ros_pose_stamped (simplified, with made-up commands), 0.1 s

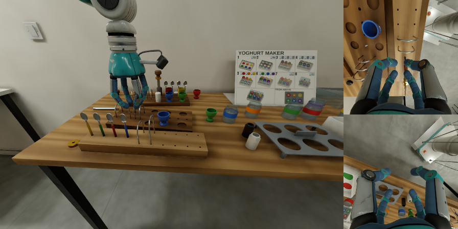R 388 -299 192, 1 1 -100, -2 100 1, 59, tips 0 -36 123, 36 0 123, 0 36 123, -36 0 123. L 394 261 147, 0 1 -100, -43 -90 -1, 24, tips 0 19 123, 19 0 123, 0 -19 123, -19 0 123. Base. Head 24 30. Camera 159 37 284, 79 35 -50, 41 -91 0
right_pose: {position: {x: 0.3882, y: -0.2994, z: 0.1919}, orientation: {x: -0.008, y: 1.000, z: 0.003, w: 0.005}}
right_gripper: {position: 0.0590}
right_thumb: {thumb_x: 0.0000, thumb_y: -0.0363, thumb_z: 0.1232}
right_index: {index_x: 0.0362, index_y: 0.0000, index_z: 0.1229}
right_middle: {middle_x: 0.0000, middle_y: 0.0362, middle_z: 0.1229}
right_ring: {ring_x: -0.0362, ring_y: 0.0000, ring_z: 0.1229}
left_pose: {position: {x: 0.3936, y: 0.2614, z: 0.1466}, orientation: {x: -0.975, y: 0.220, z: 0.003, w: 0.005}}
left_gripper: {position: 0.0238}
left_thumb: {thumb_x: 0.0000, thumb_y: 0.0186, thumb_z: 0.1234}
left_index: {index_x: 0.0186, index_y: 0.0000, index_z: 0.1229}
left_middle: {middle_x: 0.0000, middle_y: -0.0187, middle_z: 0.1233}
left_ring: {ring_x: -0.0186, ring_y: 0.0000, ring_z: 0.1230}
base: {forward: 0.0000, left: 0.0000, turn_left: 0.000}
head: {pan: 0.418, tilt: 0.525}

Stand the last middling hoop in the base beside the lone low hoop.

right_pose: {position: {x: 0.3883, y: -0.2995, z: 0.1917}, orientation: {x: -0.008, y: 1.000, z: 0.004, w: 0.005}}
right_gripper: {position: 0.0595}
right_thumb: {thumb_x: 0.0000, thumb_y: -0.0365, thumb_z: 0.1233}
right_index: {index_x: 0.0365, index_y: 0.0000, index_z: 0.1230}
right_middle: {middle_x: 0.0000, middle_y: 0.0365, middle_z: 0.1230}
right_ring: {ring_x: -0.0365, ring_y: 0.0000, ring_z: 0.1230}
left_pose: {position: {x: 0.3836, y: 0.2412, z: 0.1383}, orientation: {x: -0.975, y: 0.220, z: 0.003, w: 0.003}}
left_gripper: {position: 0.0235}
left_thumb: {thumb_x: 0.0000, thumb_y: 0.0187, thumb_z: 0.1234}
left_index: {index_x: 0.0192, index_y: 0.0000, index_z: 0.1230}
left_middle: {middle_x: 0.0000, middle_y: -0.0184, middle_z: 0.1233}
left_ring: {ring_x: -0.0192, ring_y: 0.0000, ring_z: 0.1230}
base: {forward: 0.0002, left: 0.0000, turn_left: 0.000}
head: {pan: 0.416, tilt: 0.525}
